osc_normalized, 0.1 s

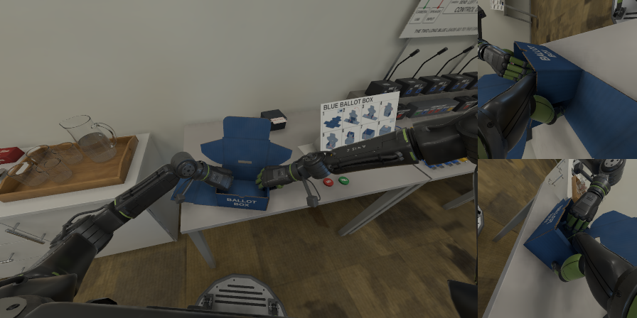R 458 -85 41, 26 8 -96, -2 100 7, 4, tips 16 42 120, 20 61 124, 4 62 124, -12 63 122, -27 65 110. L 480 91 27, 56 -1 -83, 27 95 16, 0, tips 17 -33 123, 21 -46 124, 7 -43 124, -12 -47 122, -27 -48 109. Base. Head 3 46. Camera 102 5 572, 69 4 -72, 6 -100 0

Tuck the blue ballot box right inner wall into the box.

[0.006, -0.011, 0.002, 0.007, 0.006, -0.005, 1.00, -0.006, -0.018, 0.008, 0.000, 0.013, 0.001, 0.000, 0.000, 0.000, 0.000, 0.000, 0.000, 0.000, 0.000, 0.000, 0.000, 0.000, 0.000, 0.000, 0.000, 0.000, 1.00, 0.000, 0.000, 0.000, 0.000, 0.000, 0.000, 0.000, 0.000, 0.000, 0.000, 0.000, 0.000, 0.000, 0.000, 0.000, 0.000, 0.000, 0.000, 0.000, 0.000]
